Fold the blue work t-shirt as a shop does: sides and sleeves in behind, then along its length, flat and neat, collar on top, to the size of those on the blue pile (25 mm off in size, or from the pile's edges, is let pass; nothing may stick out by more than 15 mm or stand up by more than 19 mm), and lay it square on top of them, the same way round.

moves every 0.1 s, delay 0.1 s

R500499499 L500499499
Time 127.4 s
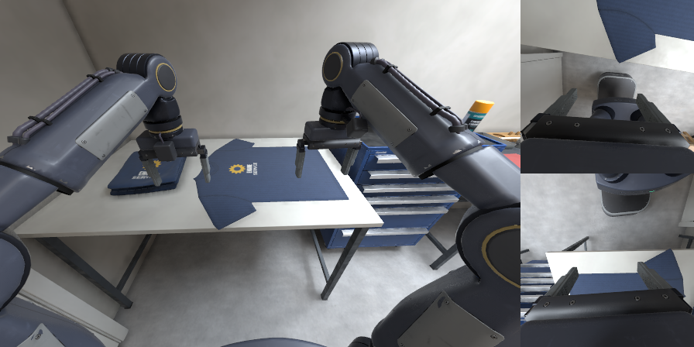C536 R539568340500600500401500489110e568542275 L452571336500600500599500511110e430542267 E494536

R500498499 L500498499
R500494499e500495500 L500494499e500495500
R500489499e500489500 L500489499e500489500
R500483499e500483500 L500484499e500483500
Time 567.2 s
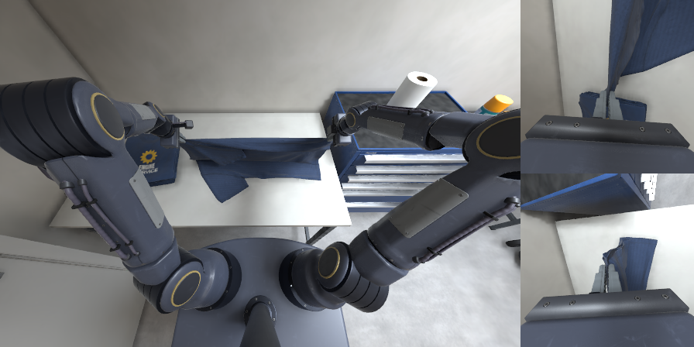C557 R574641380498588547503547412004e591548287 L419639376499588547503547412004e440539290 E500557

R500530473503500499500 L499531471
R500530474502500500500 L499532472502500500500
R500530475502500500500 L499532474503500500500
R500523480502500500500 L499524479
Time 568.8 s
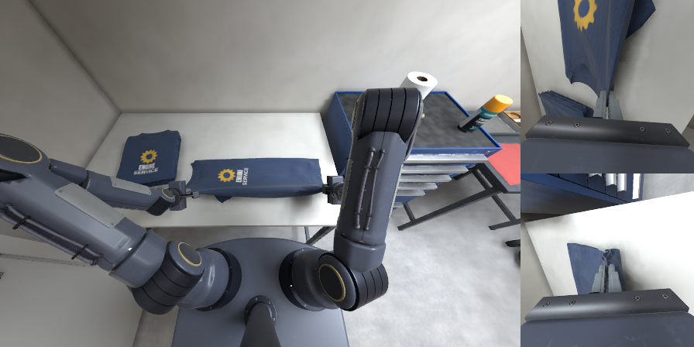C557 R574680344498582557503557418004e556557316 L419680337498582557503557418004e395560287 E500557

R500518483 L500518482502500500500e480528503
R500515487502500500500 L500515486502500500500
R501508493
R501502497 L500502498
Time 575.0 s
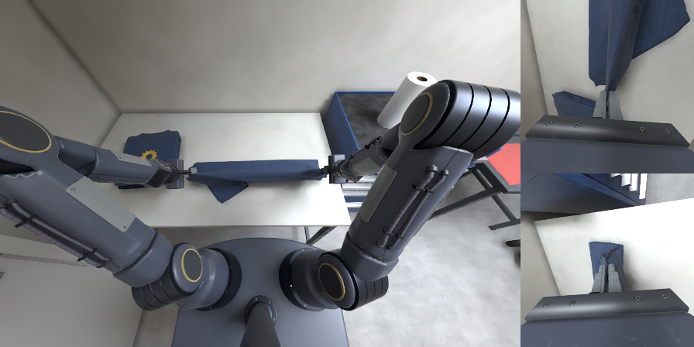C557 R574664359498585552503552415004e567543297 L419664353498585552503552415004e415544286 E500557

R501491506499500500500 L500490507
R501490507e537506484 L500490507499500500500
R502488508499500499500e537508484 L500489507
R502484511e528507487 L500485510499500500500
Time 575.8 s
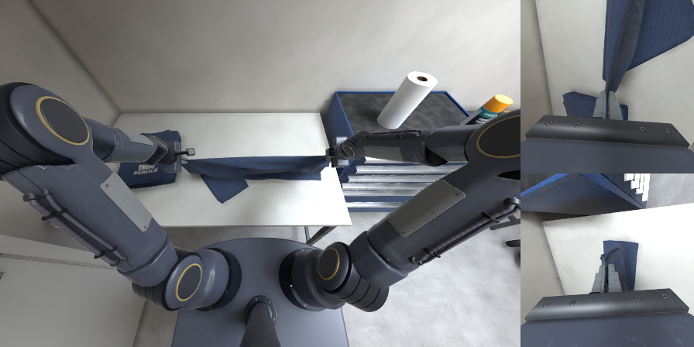C557 R574652370498588548504548413004e589546286 L419651363499588548503548412004e433539287 E500557

R499468520498500500500 L499469519498499501500
R500471516 L499472516498500500500
R500475512499500500500 L499475512499500500500
R500481506 L499481506
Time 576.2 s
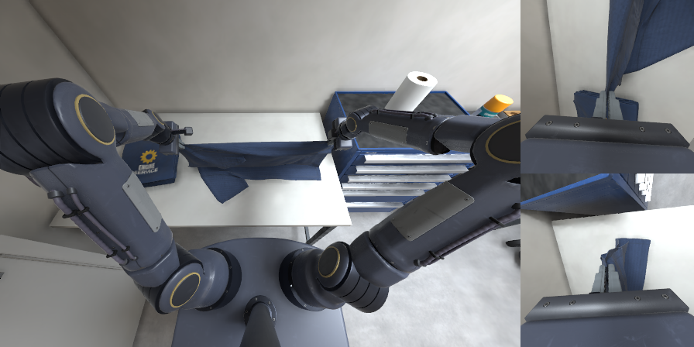C557 R574639378498589545504545411004e591547285 L419638372498589545504545411004e441537287 E500557

R500488500 L499489500
R501502491501500500500 L499502490e501498496
R501518480502500500500 L499518479502500500500
R501530471 L500529471
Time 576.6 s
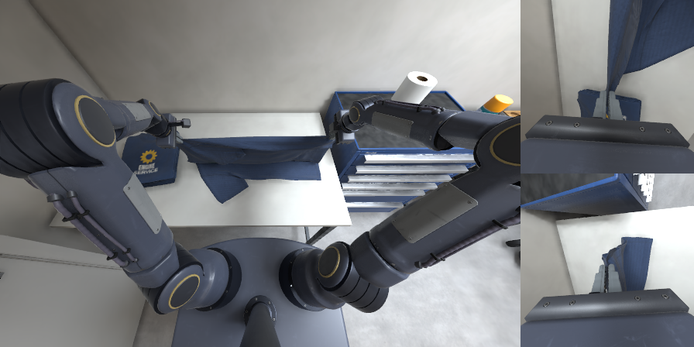C557 R574634379498589545504545411004e590546284 L419634372498589545504545411004e442536285 E500557

R500534467502500500500 L499535467503500500500
R500534469503500500500 L499535468
R500534471503500500500 L499534470502500500500
R500531474 L500531473502500500500
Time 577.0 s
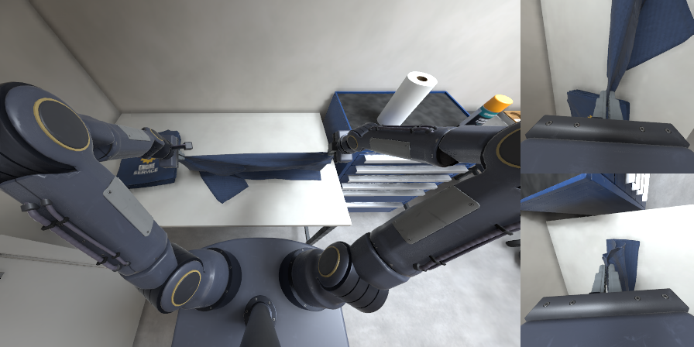C557 R574648367498587548504548413004e590545281 L419647360498588548504548412004e434537282 E500557

R499521481501500500500 L499521481
R499511489 L499511489501500501500
R500509493501500499500 L500508493
R501509493e475495514 L500508493501500500500
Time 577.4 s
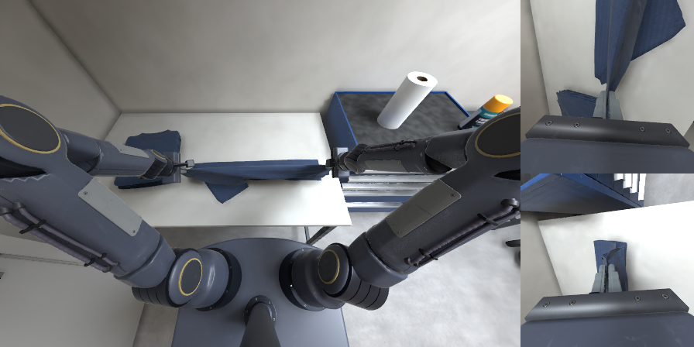C557 R574658359498587550504550414004e585543284 L419657352498587550504550413004e424539282 E500557

R498511490499500501500e464495518 L499508493
R499509490500500501500e452495521 L499508492
R502504495502501499500e457498518 L500508493
R504504495e472501514 L500508493501500500500
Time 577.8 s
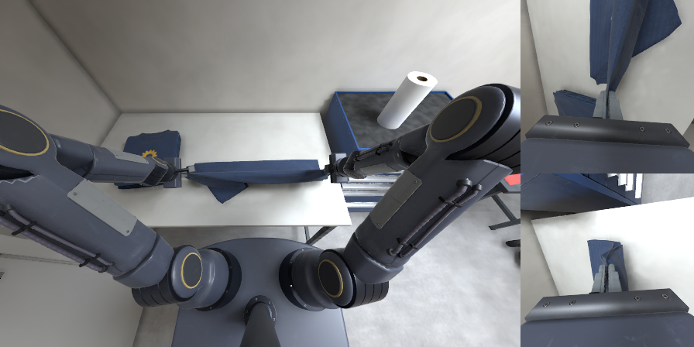C557 R573662356496587550504550414004e570541292 L419660350498586551504551414004e419541282 E500557

R503513487502501500500e474507520 L500514486502500501500e481510502
R501522477504500500500e469515531 L499522477504499501500e471517503
R501527470504500499500e470523538 L500528470504500500500
R502527467504500499500e479528539 L500528466504500499500
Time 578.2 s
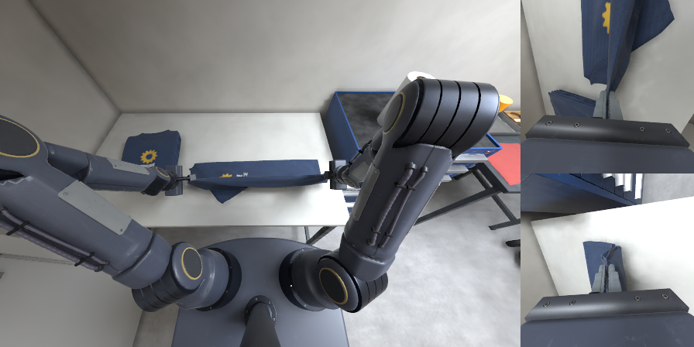C557 R574667351497585553503553415004e558544300 L419667344497585553503553415004e411546283 E500557

R502527465503500500500e489533539 L500527465503500500500
R501526466503500500500 L500526466503500500500
R501524470 L500524470502500500500
R501521476502500500500 L500522475502499500500
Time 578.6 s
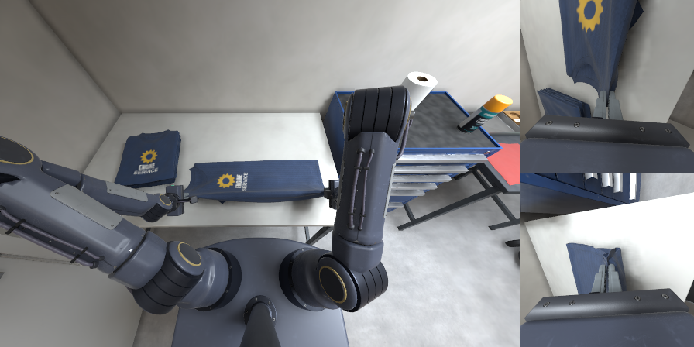C557 R574679337498582557504557418004e552557316 L419678331498582557503557418004e397557284 E500557

R501519481502500500500 L500520480502499501500
R500519485 L500519484
R500515490 L500514489
L500506495
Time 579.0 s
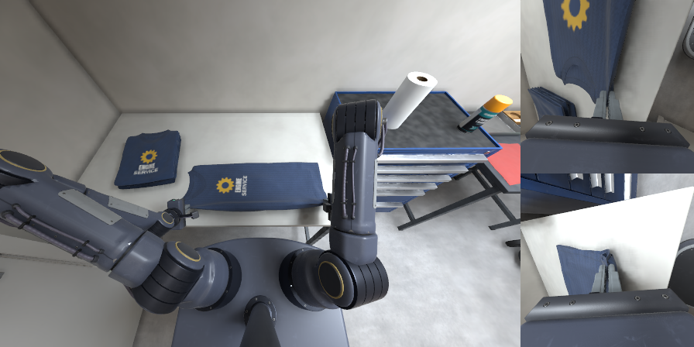C557 R574687329498581558504558419004e555572327 L419687322497581559504559419004e387569287 E500557

hold
hold
hold
hold
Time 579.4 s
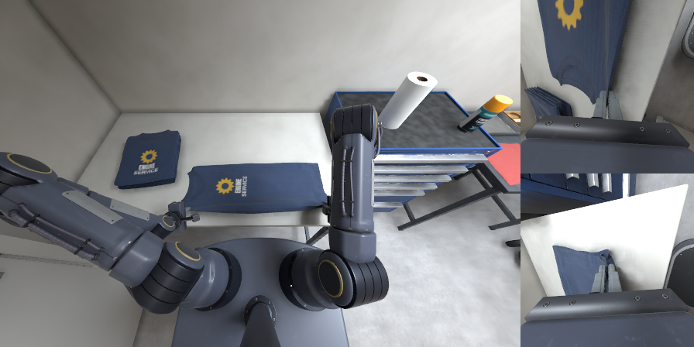C557 R574689328498581558504558419004e556574329 L419689321497581559504559419004e386572288 E500557

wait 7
R501500498 L500500499500500500500
R501501498499500500500 L500501498498500500500
R501502497497500500500 L500502497496500500500
R501502498495500500500 L500502497496500500500
R501502498495500500516 L500502498496500500516
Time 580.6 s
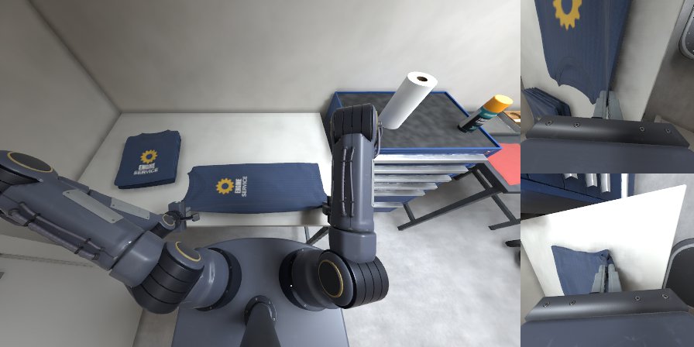C557 R574689328498582557504557418004e555574328 L419690321497583556504556417004e387571289 E500557

R501501498
hold
hold
L500499499
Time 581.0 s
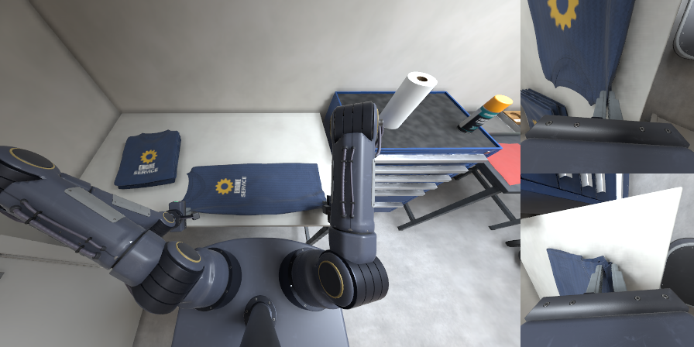C557 R575690327498585553504553415020e555572327 L419690320498585553504553415004e388569290 E500557

hold
hold
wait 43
R500499499499500500500 L500499498499500500500
R502496497496501500500 L498496496496501500500
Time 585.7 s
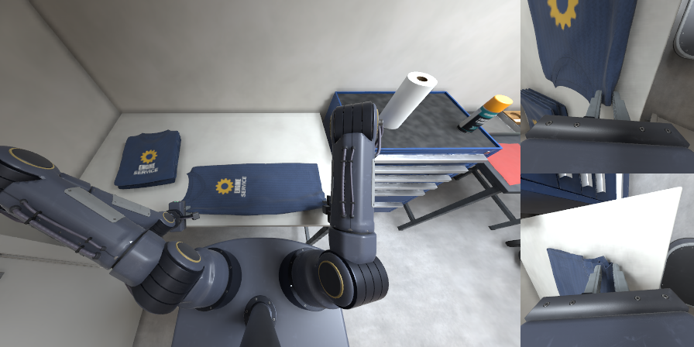C557 R574690327498585553504553415020e555572327 L419690320498585553504553415020e389569290 E500557

R505493495493501500500 L495492494492501500503
R507488492490501500500 L494488493490501500500
R507485492488500500506 L494484492488500500506
R505480494486500500500 L494479494487500500500
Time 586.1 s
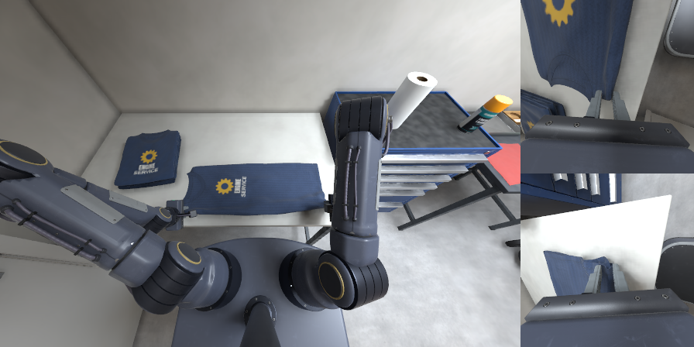C557 R576688326498589545503545411020e554564322 L418688319498589545503545411020e394561287 E500557

R503478496486500500507 L496477497487500499500
R501482499488500500500e527466455 L499482501490500499500
R502486504492500499503e527480466 L501488503494499499504
R501490507495500499500e508490483 L501493503496499500500
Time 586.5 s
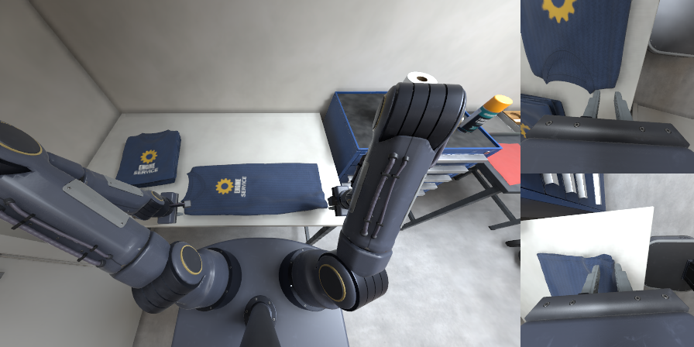C557 R577679325498596528503528404027e562547304 L416680318499596529503529404026e409547285 E500557

R500492506495500499500e485496496 L500494502496499500500
R498493504494500499500e467500506 L501494502
R497492505493500500504 L502493503497500500503
R495489509490500500500 L503491505495499499500
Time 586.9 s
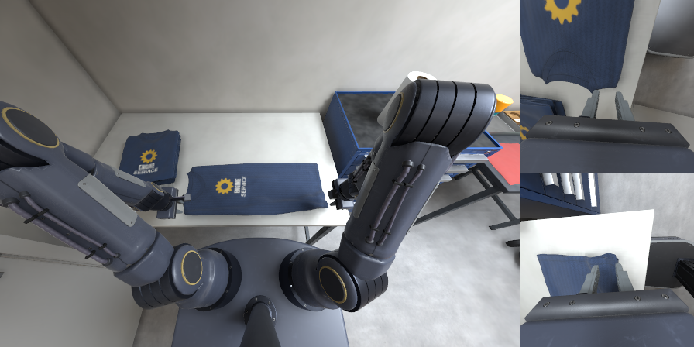C557 R577676327499598520504520402030e559544300 L416677319499597524505524403030e417544286 E500557

R494487513488499499505 L505488507492499499503
R492488517489495499500 L506487509491498499500e540493513
R490492520493491499505 L508486509492497500506e538495511
R487495522496487500500 L510486510495495500500e531496507
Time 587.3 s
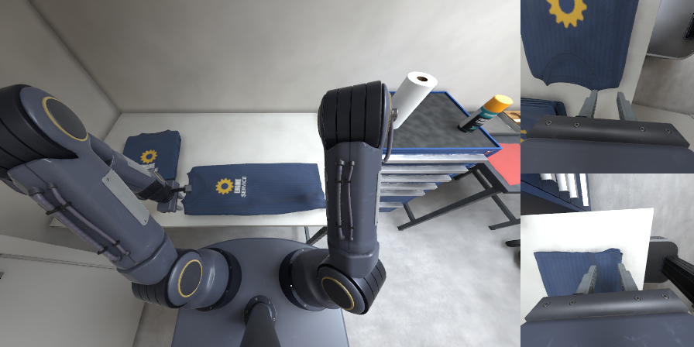C557 R575671333500600506507506400039e536549305 L418672322500599514507514401036e430541289 E500557

R484495525498485500505 L511487510496493500506e526497504
R482495527499484500500 L513489510497492499500e524499503
R480496529500484500504 L515490510498492499504
R479497528500486500500 L516491510498492500500
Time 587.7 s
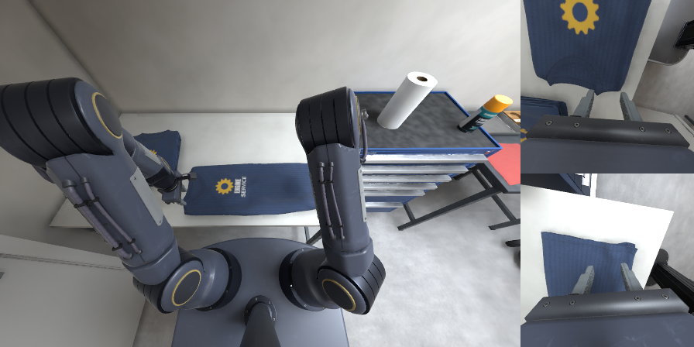C557 R568669344500600501527501404049e528553307 L422667326500600508516507402048e442539291 E500557

R479497527500487500503 L517492509498493500504
R480498524499488500500 L516494508498494499500
R482499522500490500500 L514495507499494499500
R486499518500492500500 L511496506499495500500
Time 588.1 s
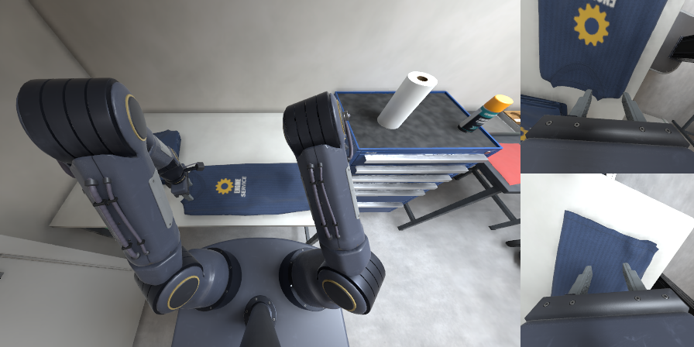C557 R559668355500600500546500411056e523556309 L429664331500600505526504404056e450539292 E500557

R490499513500494500500 L509497503499497500500
R495499506 L505498501
L502499500500500500503
hold
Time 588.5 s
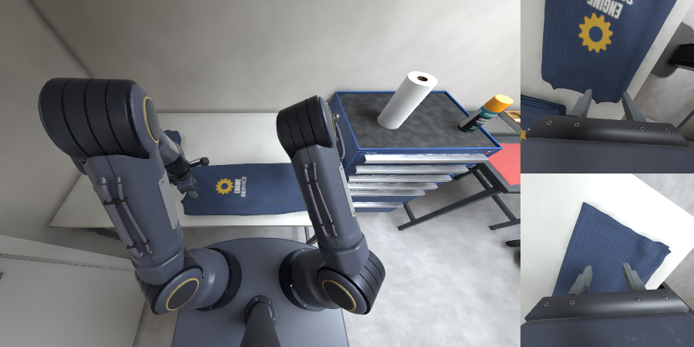C557 R555668361501600500553499415056e521559310 L432663333500600503531503405056e454539292 E500557

hold
L500499499
hold
hold
hold
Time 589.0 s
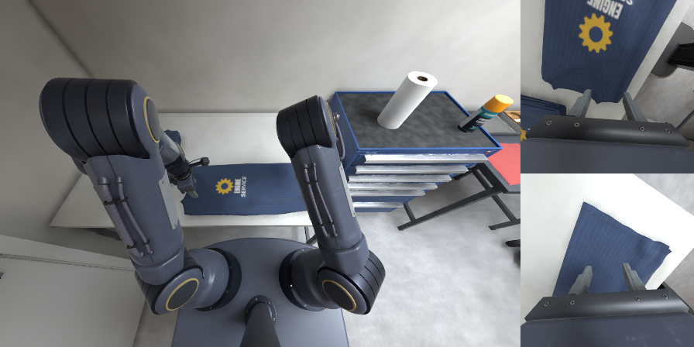C557 R555668361500600500553500415056e522559310 L432663333500600503531503405059e454539292 E500557

hold
R501500500
hold
R501500499
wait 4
R498500501501499501500
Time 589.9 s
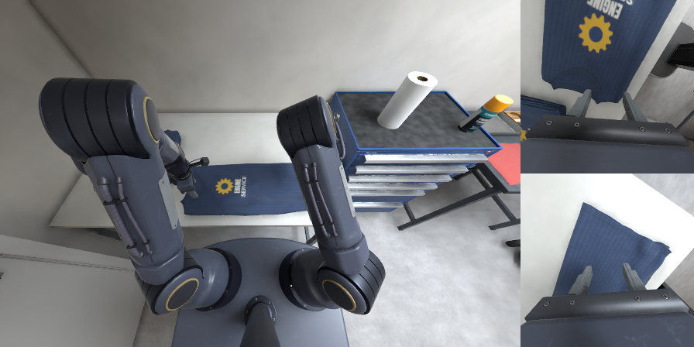C557 R555668361500600500553500415056e522559311 L432663333500600503531503405059e454539292 E500557

R492503505502497502500
R485506510504494504500
R477509515507491505500
R470511519509489506500
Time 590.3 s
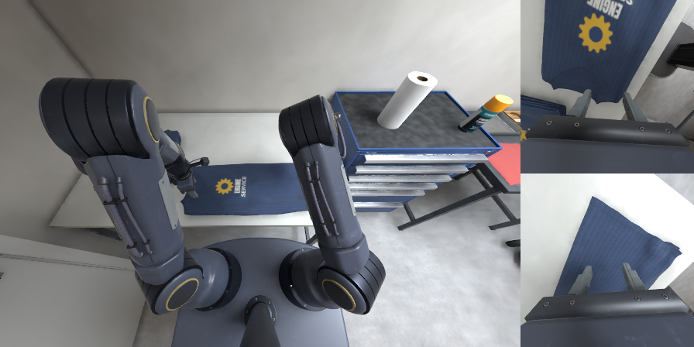C557 R550670364496600504558505419056e523559311 L432663333500600503531503405059e454539292 E500557

R464511522511488507500e503504505
R457511525513487507500
R450510527515486508500
R447508526516487508500
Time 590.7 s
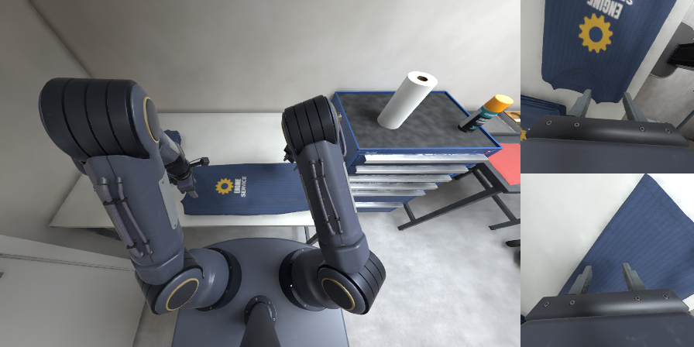C557 R534675374485597518570523433056e524560313 L432663333500600503531503405059e454539292 E500557

R443505526517487508500e507505508
R442502525517489506500
R440499522517490505500
R442496517516492504500
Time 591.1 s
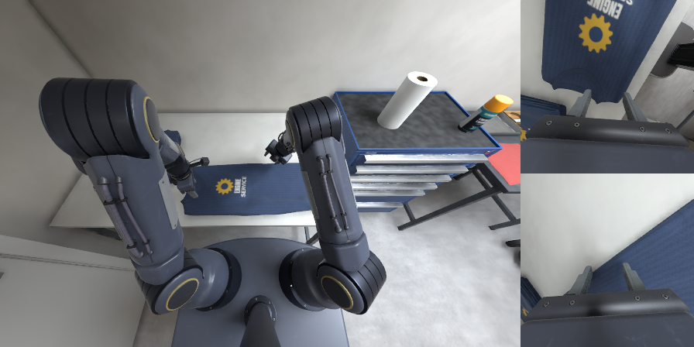C557 R510677385471589536577544454056e526562316 L432663333500600503531503405059e454539292 E500557

R447494512515495502500e512506509
R450493507512496500500e511507509
R456492502508497497500e512508510
R463492498505497494500e514510511
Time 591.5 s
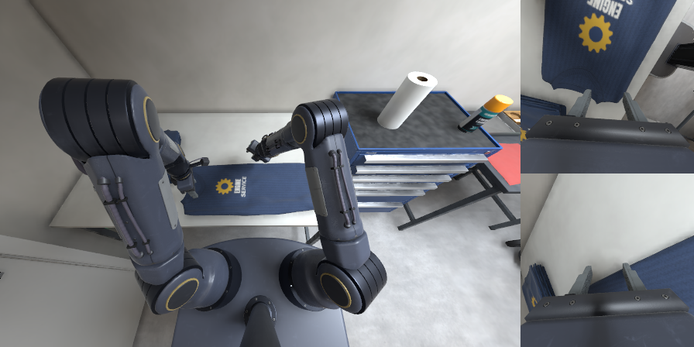C557 R488675390466580550579552469056e531565319 L432663333500600503531503405059e454539292 E500557

R473494494501497492500e515511511
R483495491498497488500e517513512
R496495491495496486500e520514513
R507495491493494484500e521515513
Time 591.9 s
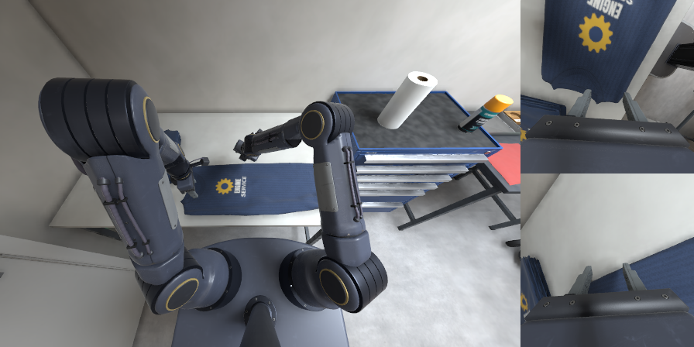C557 R478673387476584549587541472056e537569324 L432663333500600503531503405059e454539292 E500557

R514495491491493484500e522516512
R517494490489492485500e522516511
R519492488487492488500e521516510
R519490486486491490500e519515509
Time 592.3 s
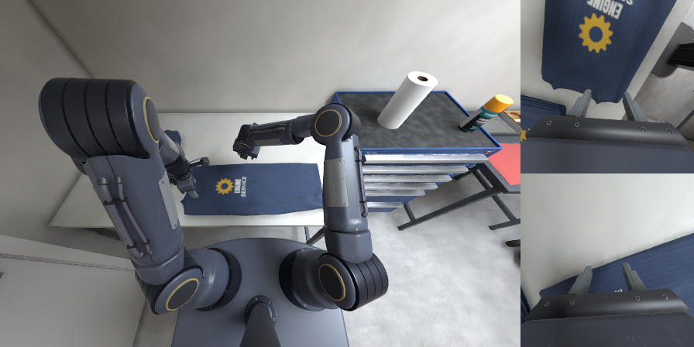C557 R484671384491593534596517478056e545575328 L432663333500600503531503405059e454539292 E500557

R518488484485490492500e519514507
R516487484486490493500e516513506
R514487485487490495500e514512505
R512487486488491497500e513511504
